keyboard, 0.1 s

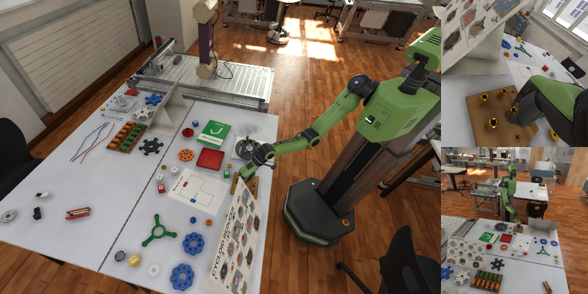R 177 1025 675, 0 100 0, -91 0 -41, 5, tips 15 33 125, 16 63 125, 6 44 74, -10 40 66. Base. Camera 1789, 2 74 67, 100 -3 0

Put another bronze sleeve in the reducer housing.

> x5 thumb 0 -1 0
